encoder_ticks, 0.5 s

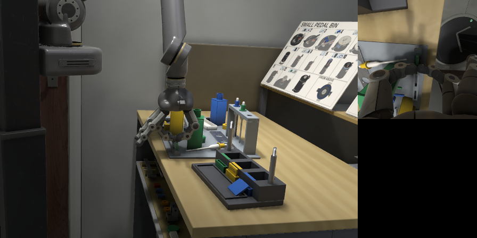R joints 6 48 -39 135 81 33 81, 332 -252 868, 5 -3 -100, -85 52 -6, 0, tips 0 -13 158, 30 119 161, 0 8 160, -30 119 161. Torso joints 866. Base. Camera -450 -1146 1234, 64 73 -24, 76 -65 6
2112,2594,1602,3586,2973,2419,2969,0,0,-13,158,30,119,161,0,8,160,-30,119,161,866,0,0,2048

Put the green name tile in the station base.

2094,2538,1560,3591,2842,2426,2987,0,0,-8,155,30,104,172,0,-1,155,-30,104,172,867,0,0,2048
